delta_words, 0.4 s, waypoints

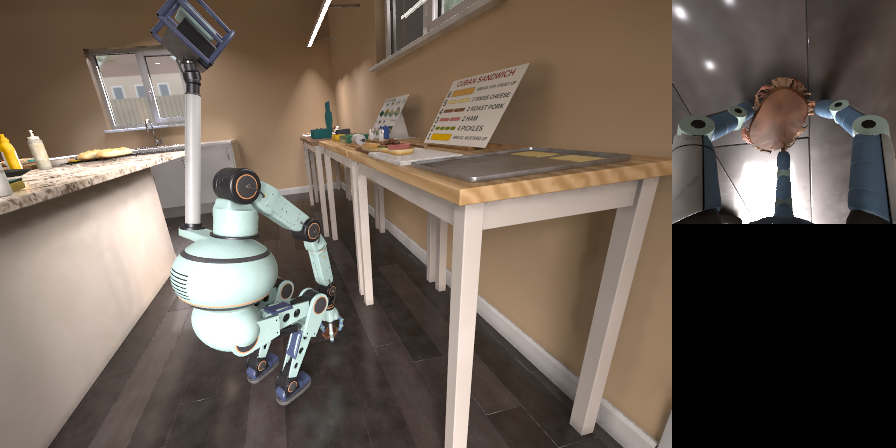R -112 1013 1270, 1 100 0, 90 -1 -45, 79, tips 0 -45 147, 42 24 147, -44 25 147. Base. Camera 1028, -3 32 95, 100 9 0

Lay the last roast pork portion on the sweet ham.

R left 1 down 2 tipaway 0 close 36t500519500i484491500m517490500 B499500500
